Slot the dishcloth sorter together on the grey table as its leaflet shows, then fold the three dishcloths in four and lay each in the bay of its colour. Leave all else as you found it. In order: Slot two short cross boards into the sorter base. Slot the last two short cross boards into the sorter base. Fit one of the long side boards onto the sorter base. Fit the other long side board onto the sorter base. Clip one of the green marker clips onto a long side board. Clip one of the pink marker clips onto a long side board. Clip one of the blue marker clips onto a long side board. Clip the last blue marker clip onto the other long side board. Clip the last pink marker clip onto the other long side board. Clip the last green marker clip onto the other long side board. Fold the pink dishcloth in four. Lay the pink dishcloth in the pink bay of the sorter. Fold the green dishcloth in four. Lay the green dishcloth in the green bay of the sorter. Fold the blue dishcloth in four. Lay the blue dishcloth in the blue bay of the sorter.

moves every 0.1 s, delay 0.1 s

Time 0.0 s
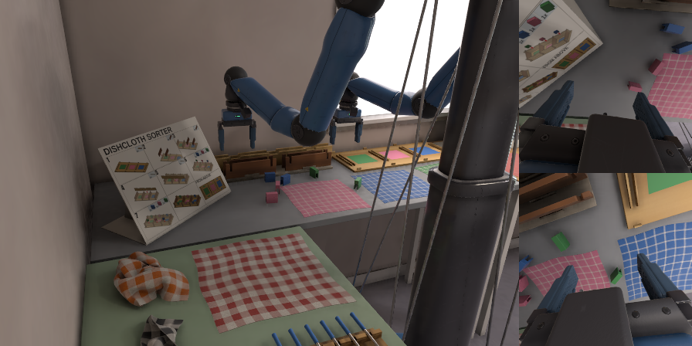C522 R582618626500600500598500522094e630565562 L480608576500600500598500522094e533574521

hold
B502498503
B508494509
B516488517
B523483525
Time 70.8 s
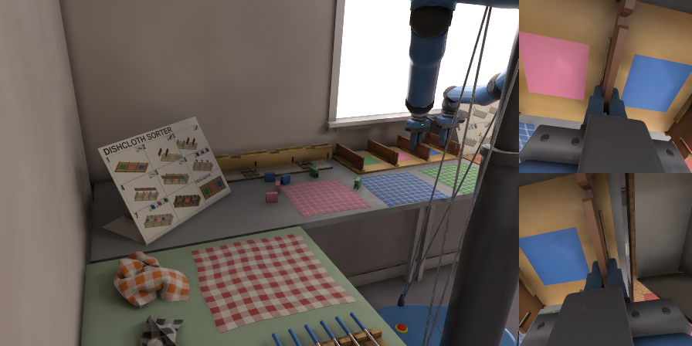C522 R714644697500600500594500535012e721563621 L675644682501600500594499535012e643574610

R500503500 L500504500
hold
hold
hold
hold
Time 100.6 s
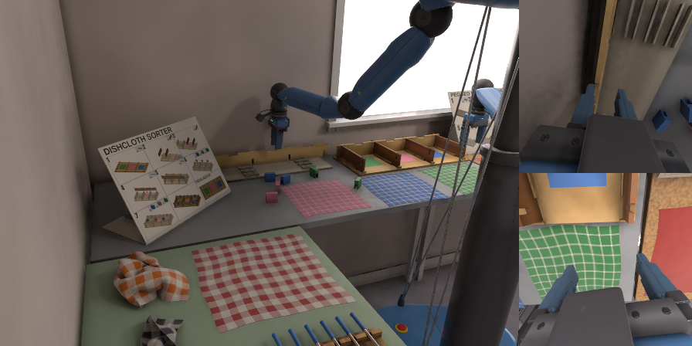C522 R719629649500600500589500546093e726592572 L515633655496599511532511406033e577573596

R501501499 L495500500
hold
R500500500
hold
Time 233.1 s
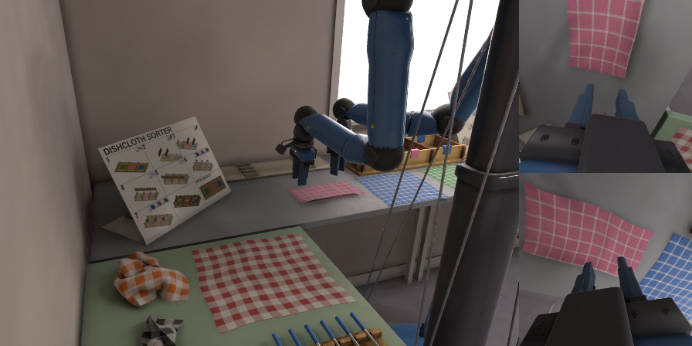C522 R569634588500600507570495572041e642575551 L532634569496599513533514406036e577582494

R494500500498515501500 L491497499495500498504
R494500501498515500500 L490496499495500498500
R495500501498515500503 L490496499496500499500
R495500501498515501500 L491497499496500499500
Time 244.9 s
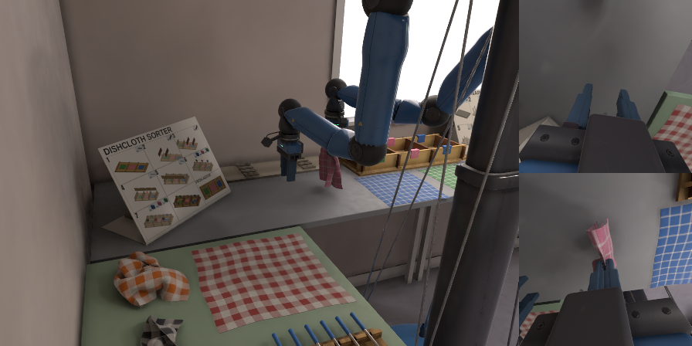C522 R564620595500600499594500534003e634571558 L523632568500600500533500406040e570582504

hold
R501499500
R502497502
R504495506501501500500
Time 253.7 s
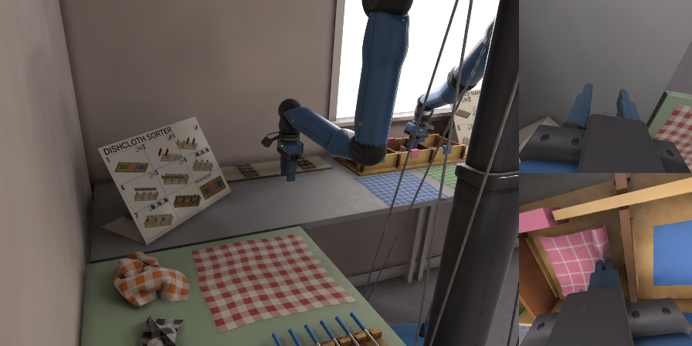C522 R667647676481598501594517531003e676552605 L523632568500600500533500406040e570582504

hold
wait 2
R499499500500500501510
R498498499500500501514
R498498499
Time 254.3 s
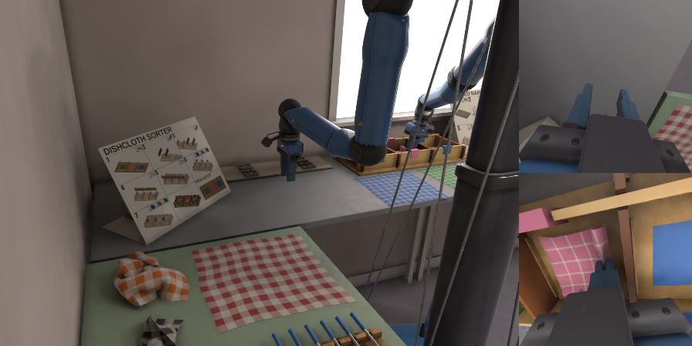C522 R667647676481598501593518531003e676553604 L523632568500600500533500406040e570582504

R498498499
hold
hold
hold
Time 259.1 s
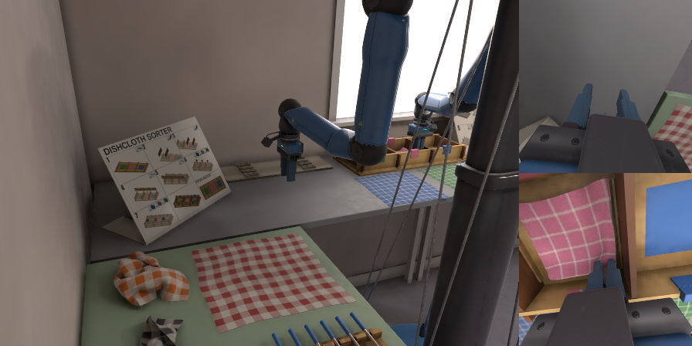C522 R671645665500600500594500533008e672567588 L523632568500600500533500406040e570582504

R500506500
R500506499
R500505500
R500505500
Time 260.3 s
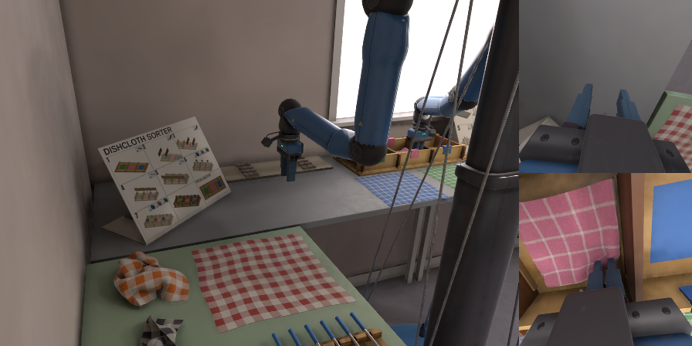C522 R671649665500600500594500534008e672566589 L523632568500600500533500406040e570582504

R500486500
R499479500500500500506
R498473500
R497470501500500500520
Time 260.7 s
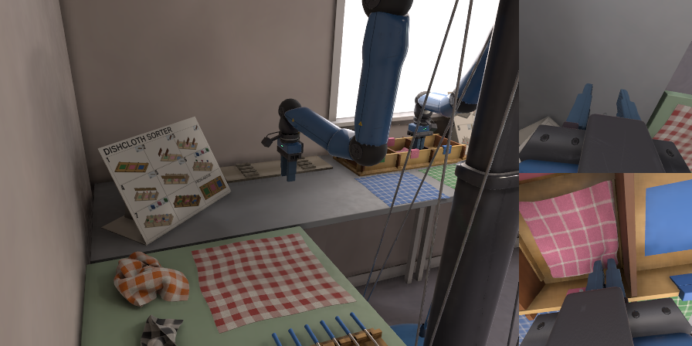C522 R671641665500600500594500534010e672568587 L523632568500600500533500406040e570582504

R493471502
R488473504500501500514
R488478505
R490483504500500501503
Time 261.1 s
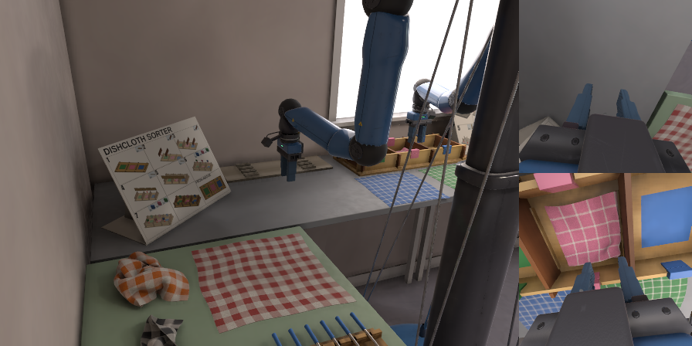C522 R667629667500600500595500533039e671567587 L523631568500600500533500406040e570582504

R493488502
R496492501
hold
hold
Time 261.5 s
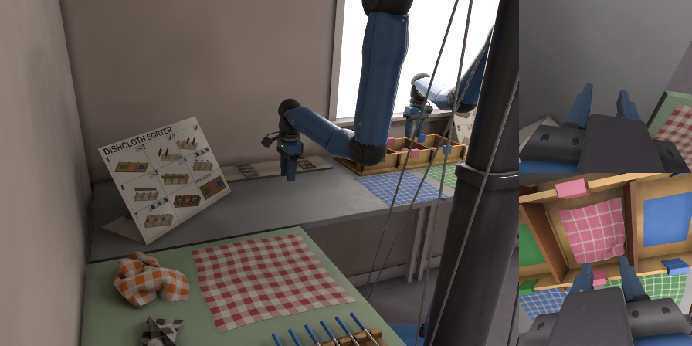C522 R665625667499600500594500533042e670567587 L523631568500600500533500406040e570582504

hold
R500500498500498500500 L503500501
R499500495500496500500 L508500502
R498501491500493499500 L516500504
R498501486500489499500 L523501506
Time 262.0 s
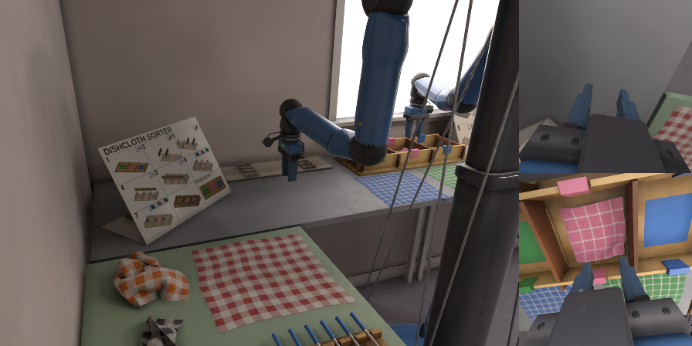C522 R664626666500600500593500537042e670568586 L526632569500600500533500406040e571582503

R498501482500486500500 L529501507
R497501481500485500500 L533501508
R497502480500485500500 L534502509
R497502480499484500500 L533502510500499499500
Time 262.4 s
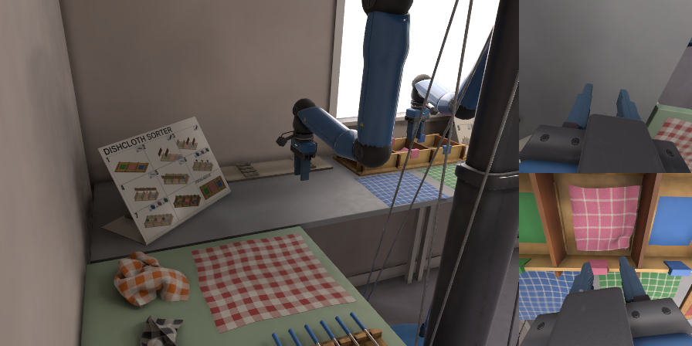C522 R663626658500600500583500556042e670573578 L539632572499600500533500406040e573582499

R497502480499484500500 L533501510
R497502481500484500500 L533501510
R497501481500484500500 L534502509
R497501480500484500500 L534502509
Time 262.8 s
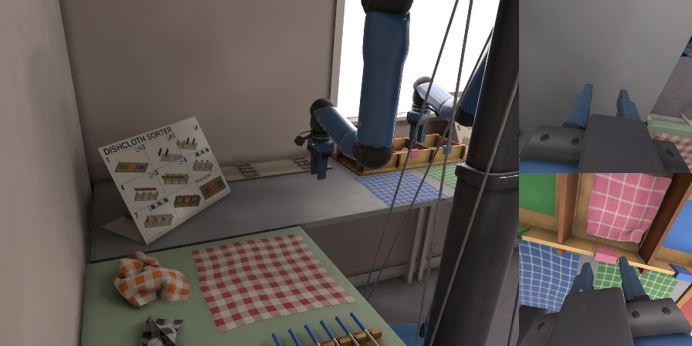C522 R661627649500600500565500576042e670576570 L556633576500600500534500406040e572582499

R497502479500484500500 L534501509
R496502480500484500500 L533501510
R496503479500484500500 L533502510
R496504478499484500500 L533502509
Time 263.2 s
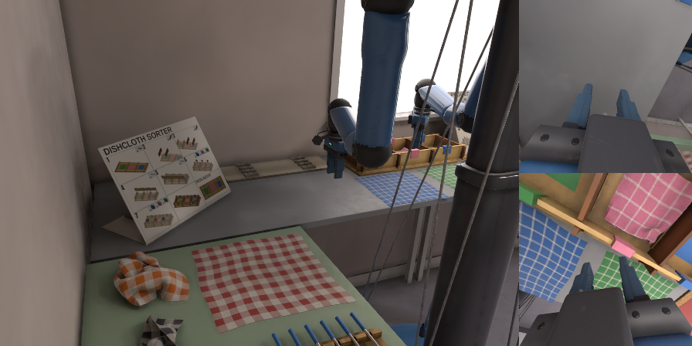C522 R660628641500600501547499588042e670579561 L569634580500600500534500406040e571582501

R495505477499484500500 L534501509
R494505476500484500500 L534501509
R495506476500484500500 L534501509
R495506476500484500500 L533501509
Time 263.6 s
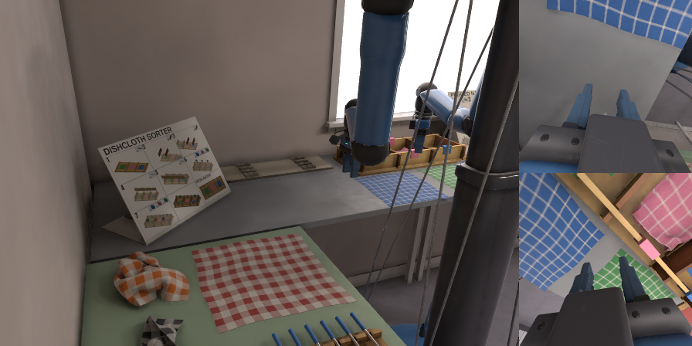C522 R657630631500600500524500597042e671581551 L584635584500600500534500406040e572582506

R494506476500485500500 L533502510
R494506476500485500500 L534502510
R494507476500484500500 L534501509
R494507476500484500500 L533501509
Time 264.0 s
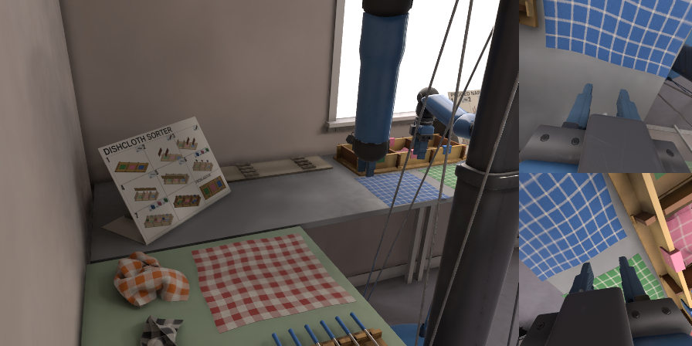C522 R655633620500600500500500600042e673582541 L599635588500600500534500406040e575582513

R494506475500484500500 L533501510
R495505476500484500500 L533501509
R496505480500487500500 L528501508
R497504484499490500500 L522501506
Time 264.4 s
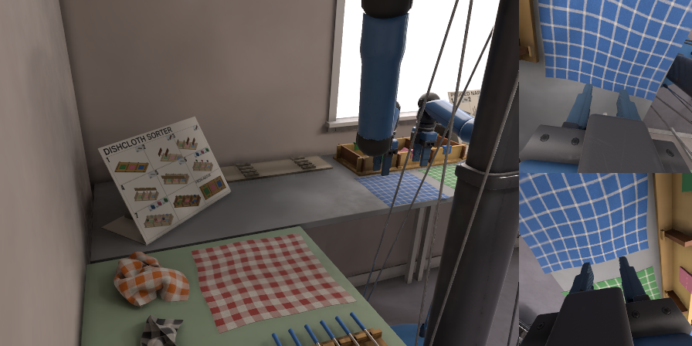C522 R652635610501600501476499597042e675582532 L613636592500600500534500406040e580580520

R497503489499493500500 L515500504
R498502494500496500500 L508500502
L503500501
hold
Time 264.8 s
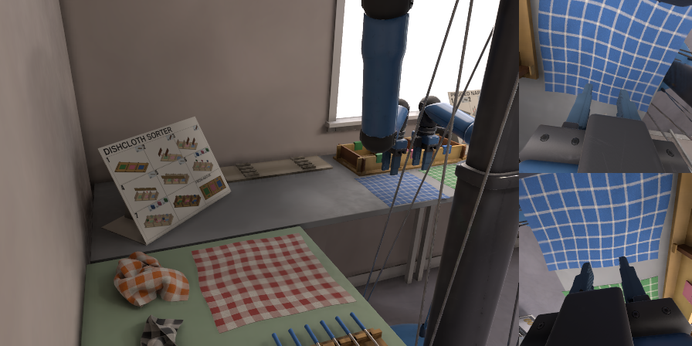C522 R651637606501600500467500594042e676582530 L619637593500600500534500406040e582580522

hold
hold
B500496500
B500488500
R501500500 B500479501
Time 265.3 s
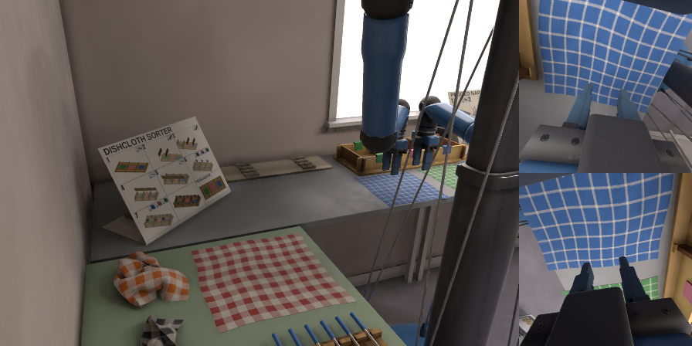C522 R654636607501600501467500594042e678582530 L621636594501600500534500406040e584580523

B500471501
B500464500
B500457501
B501453501
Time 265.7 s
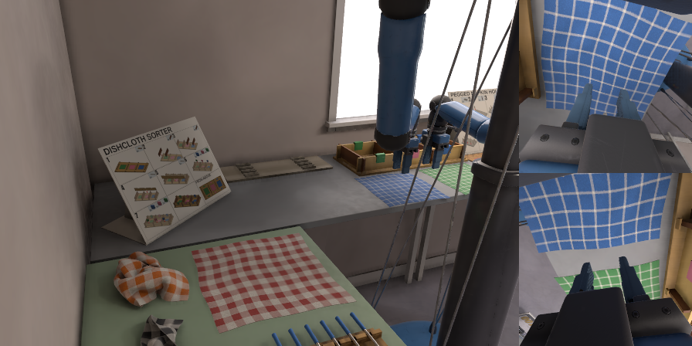C522 R667637611501600500467500594042e692582535 L635636599501600500534500406040e598580528

B501449501
B501447501
B500446502
B500447501
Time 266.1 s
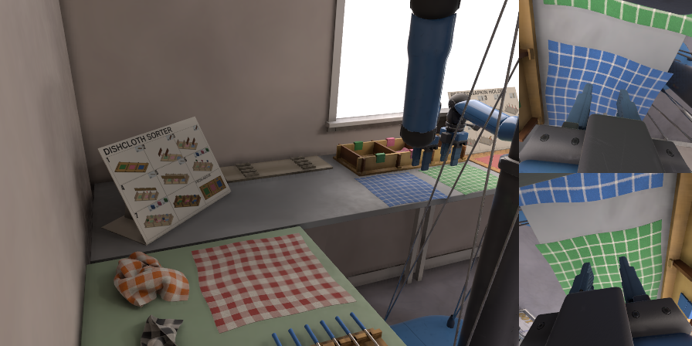C522 R692637620501600500467500594042e714582543 L659637608500600500534500406040e620580535

B500448501
B501451501
B501456501
B500462501
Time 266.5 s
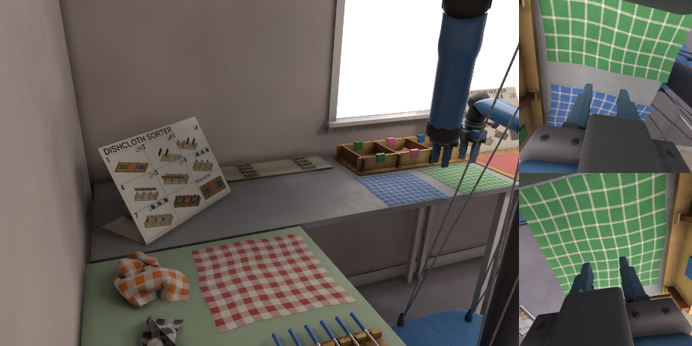C522 R709637627500600500466500594042e734582551 L677636614500600500534500406040e640580542

B500469501
B500476500
B500484500
hold
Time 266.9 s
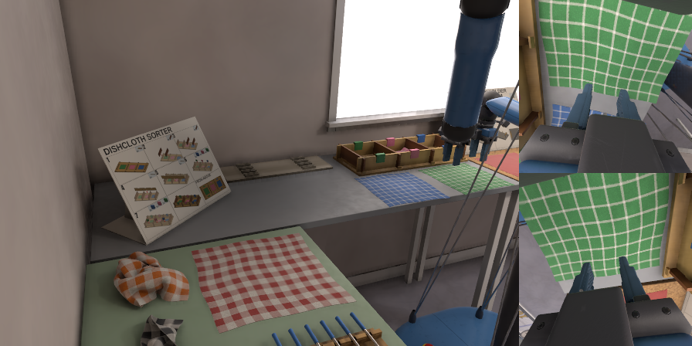C522 R720637631500600500466500594042e744582555 L687637618500600500535500406040e651580546

R498499499
hold
hold
hold
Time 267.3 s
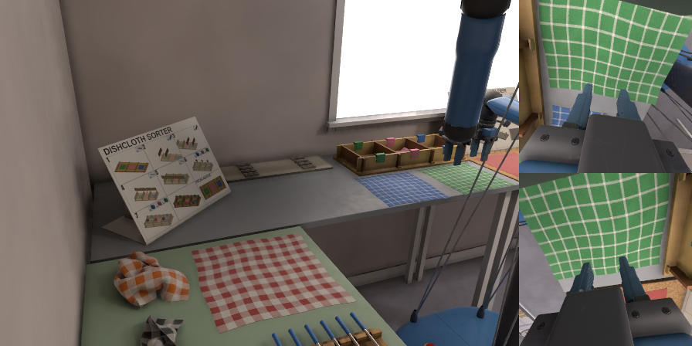C522 R719636630501600500466500594042e745582555 L686636617501600500535500406040e651580546

hold
R502503500 L502503500
R502506499 L502506500
R503512498 L503511500
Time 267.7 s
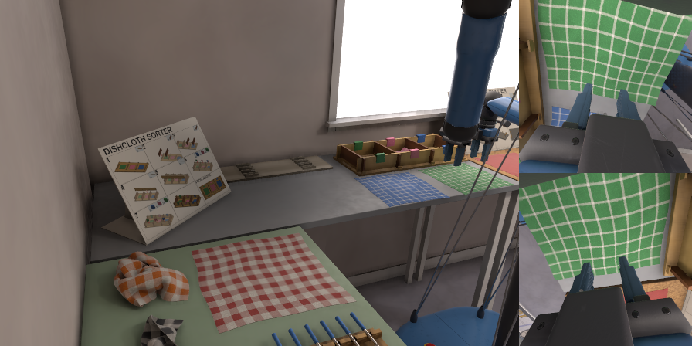C522 R720638630500600500466500594042e745582554 L687638618500600500535500406040e651580546

R504517498 L504517500
R505522498500499501500 L505522499
R505524498 L505524499500500501500
R503521498 L504521500
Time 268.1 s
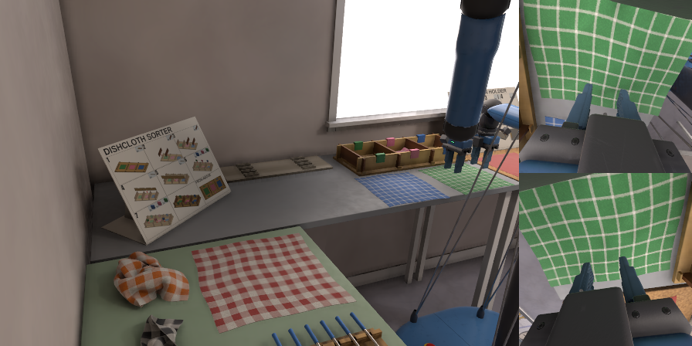C522 R721647629500600500465500594042e745582553 L689647617500600500535500406040e652579547

R501517500500500500500 L502517500500500500500
R500511500 L500511500
R500506500 L499506500
L500502500
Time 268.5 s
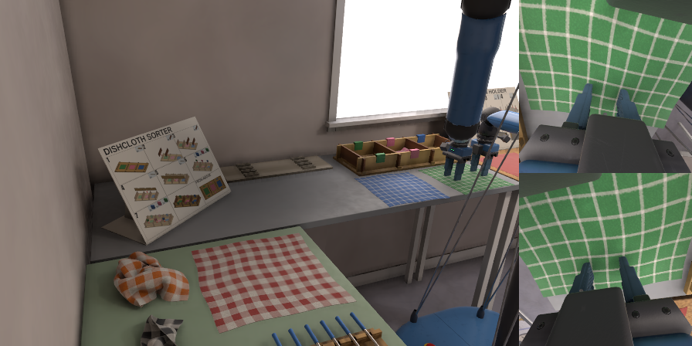C522 R722653629500600500465500594042e745582554 L689652618500600500535500406040e653579548

hold
hold
R500500500 L500501500
R500501500 L499502500
R500502500 L499502500
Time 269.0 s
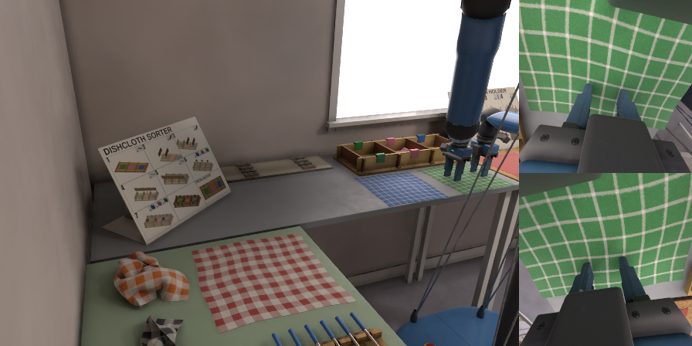C522 R722653629500600500465500594042e745582554 L690653617500600500535500406040e653579548

L500502500
L500503500
R500501500
R500502500500500500495 L500503499500500500497
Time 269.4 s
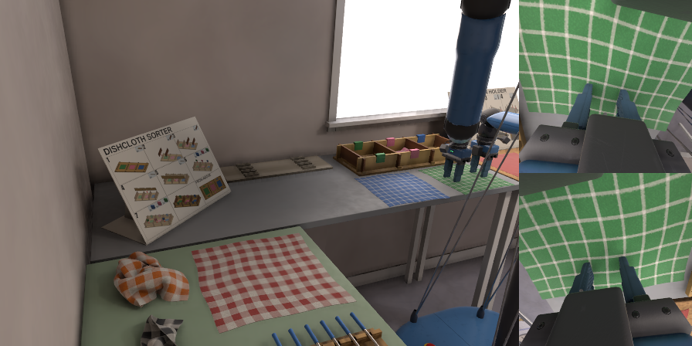C522 R722653629500600500465500594042e745582554 L689654618500600500535500406040e653579549

hold
R500501500500500500495 L500502500500500500497
R500502500
hold
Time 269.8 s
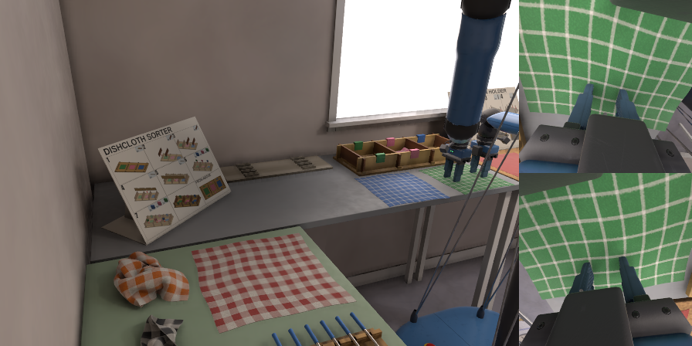C522 R722653629500600500465500594037e745582554 L689654618500600500535500406037e653579549

hold
R500502500500500500495 L500503500500500500495
hold
hold
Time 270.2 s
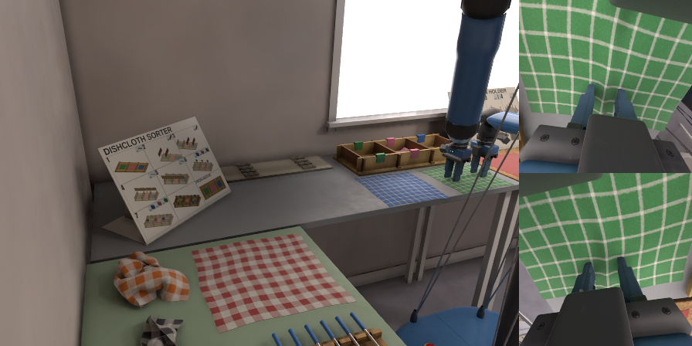C522 R722653629500600500465500594037e745582554 L690654618500600500535500406033e653579549

L500502500
hold
hold
R500501500500500500496 L500502499500500500496
R500502500
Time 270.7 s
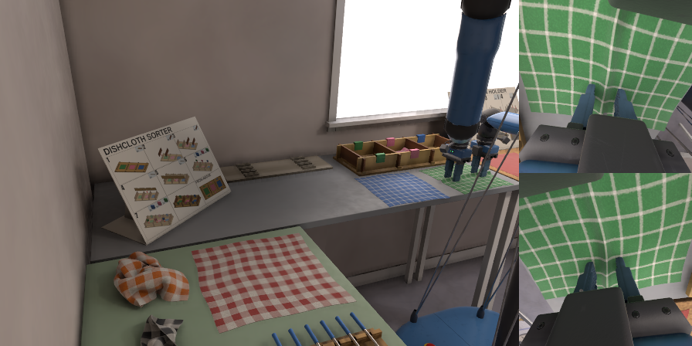C522 R722653629500600500465500594029e745582554 L690654618500600500535500406033e653579549

L500503500
hold
hold
L499502500
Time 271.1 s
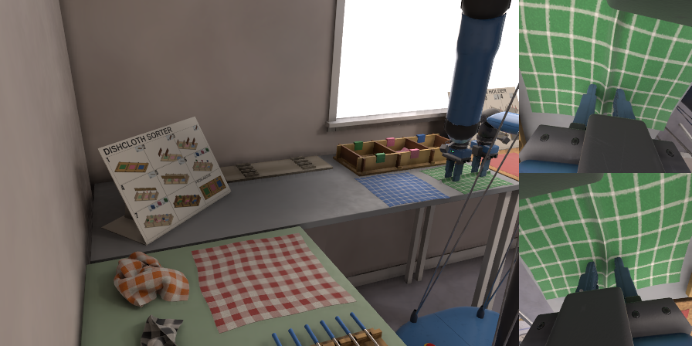C522 R722653629500600500465500594029e745582554 L690654617500600500535500406029e653579549

R500502500500500500496 L499502500500500500495
hold
hold
L500503500
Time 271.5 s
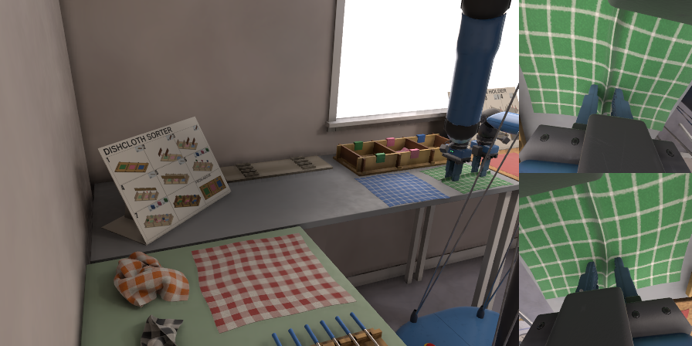C522 R722653629500600500465500594025e745582554 L690654618500600500534500406024e653579549

hold
L500502500
R500502500500500500496 L500502500500500500496
hold
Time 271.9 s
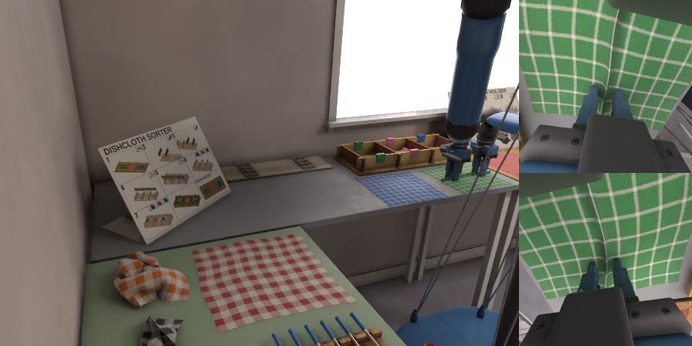C522 R722653629500600500466500594021e745582554 L690654618500600500535500406024e653579549

hold
hold
hold
hold
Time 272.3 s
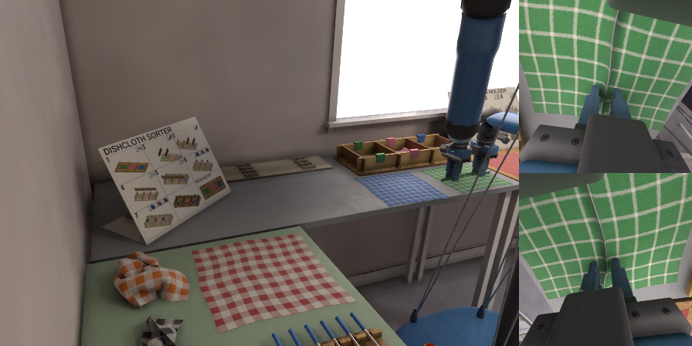C522 R722653629500600500466500594021e745582554 L690654618500600500534500406021e653579549

R500502500500500500495 L500502500500500500496
hold
hold
hold
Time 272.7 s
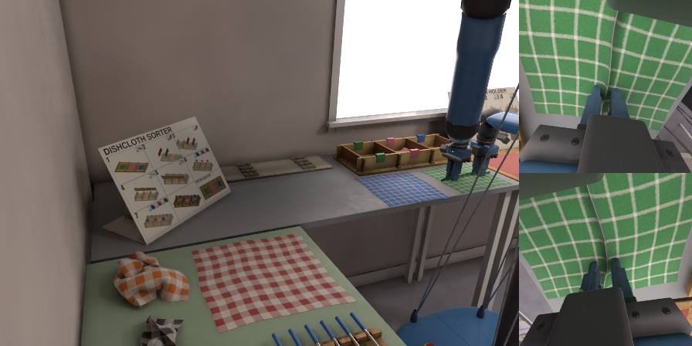C522 R722653629500600500466500594019e745582554 L690654618500600500534500406017e653579549

hold
hold
R500502500500500500496 L499503500500500500496
hold
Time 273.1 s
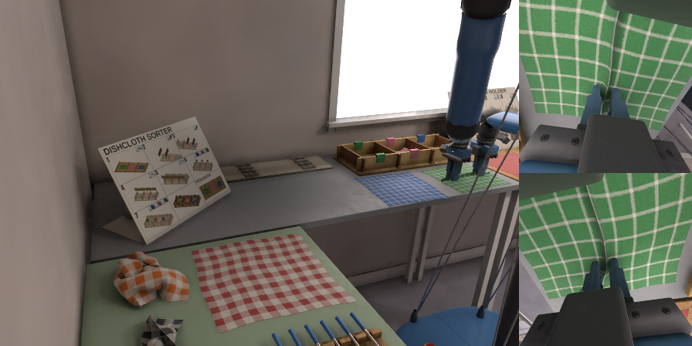C522 R722653629500600500466500594013e745582554 L690654618500600500534500406017e653579549

L500502499500500500496
hold
hold
hold
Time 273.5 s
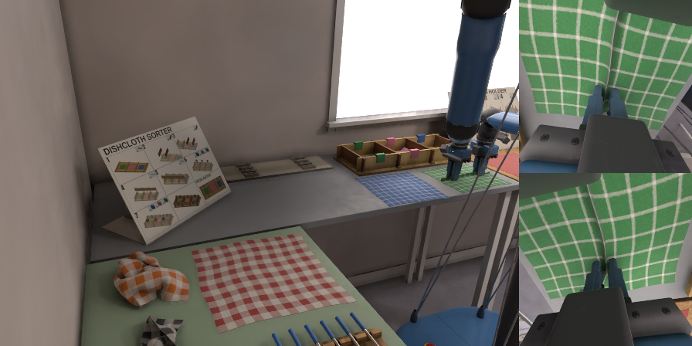C522 R722653629500600500466500594013e745582554 L690654617500600500534500406013e653579548

R500502500500500500496 L499503500499500500496
hold
L499502500
hold
hold
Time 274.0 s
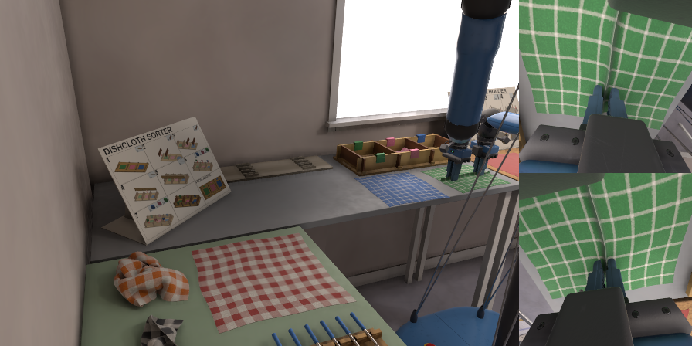C522 R722653629500600500466500594009e745582554 L690654618500600500534500406009e653579549

L500503500
R500502500500500500497 L500503500500500500497
hold
R500502500499500500505 L499502499500500500504
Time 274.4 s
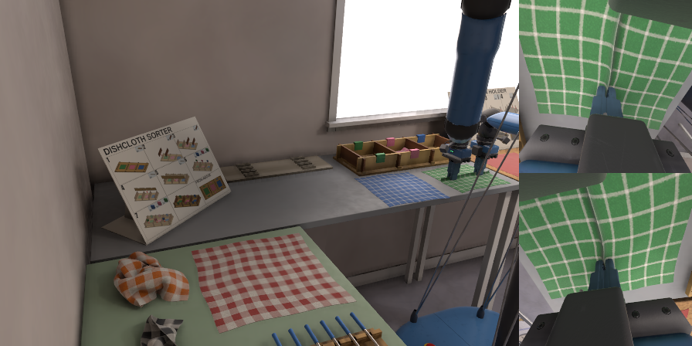C522 R722653629500600501466500594003e745582554 L690654618500600500534500406003e653579549

hold
R501502500500500500495 L500503499500500500495
hold
hold
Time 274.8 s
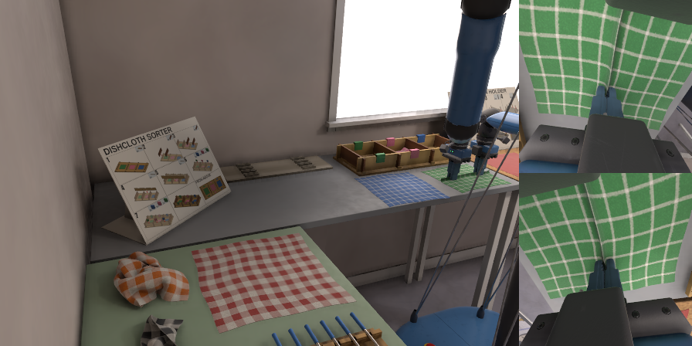C522 R722653629500600500466500594005e745582554 L690654618500600500534500406002e653579548

hold
R500503499
hold
hold
R500502499
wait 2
R500500500 L499500500
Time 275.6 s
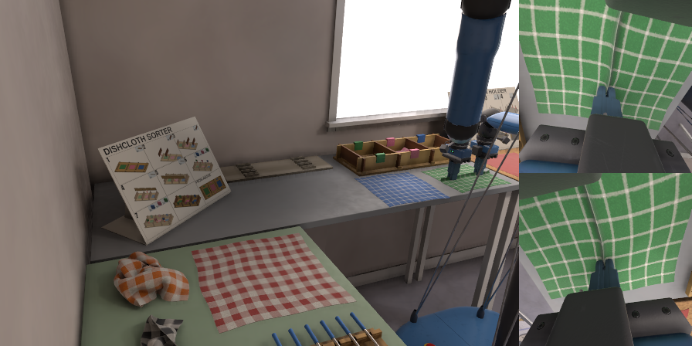C522 R722653629500600500466500594002e745582554 L690654618500600500534500406002e653579548

R500497501 L499497501
R499490502 L499491502
R498485503 L498485503
R497482505 L496481505
